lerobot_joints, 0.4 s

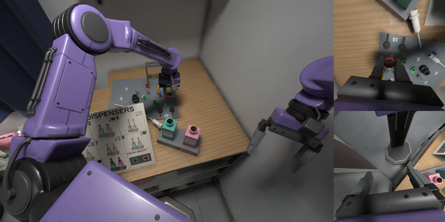R joints 162 -4 14 109 35 -97 42, 362 -146 312, -48 0 -88, 0 100 0, 94. L joints 124 20 19 82 -20 -57 65, 579 264 133, 1 0 -100, -51 86 -1, 30. Torso joints 773. Base. Head 28 54. Camera 115 34 700, 52 27 -81, 46 -89 0
{"right_j1.pos": 161.8, "right_j2.pos": -3.8, "right_j3.pos": 14.1, "right_j4.pos": 108.8, "right_j5.pos": 35.5, "right_j6.pos": -96.5, "right_j7.pos": 41.5, "right_grip.pos": 100, "left_j1.pos": 123.9, "left_j2.pos": 19.8, "left_j3.pos": 18.5, "left_j4.pos": 81.8, "left_j5.pos": -20.2, "left_j6.pos": -57.4, "left_j7.pos": 64.6, "left_grip.pos": 32, "t1.pos": 773.4, "forward.pos": 0.0, "left.pos": 0.0, "turn_left.pos": 0.0, "pan.pos": 27.6, "tilt.pos": 54.0}

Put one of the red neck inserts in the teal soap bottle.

{"right_j1.pos": 161.9, "right_j2.pos": -3.7, "right_j3.pos": 14.1, "right_j4.pos": 108.8, "right_j5.pos": 35.5, "right_j6.pos": -96.6, "right_j7.pos": 41.5, "right_grip.pos": 100, "left_j1.pos": 145.9, "left_j2.pos": 18.2, "left_j3.pos": 17.4, "left_j4.pos": 109.8, "left_j5.pos": -21.0, "left_j6.pos": -53.4, "left_j7.pos": 75.6, "left_grip.pos": 27, "t1.pos": 772.8, "forward.pos": -0.1, "left.pos": 0.0, "turn_left.pos": 0.0, "pan.pos": 27.6, "tilt.pos": 53.9}
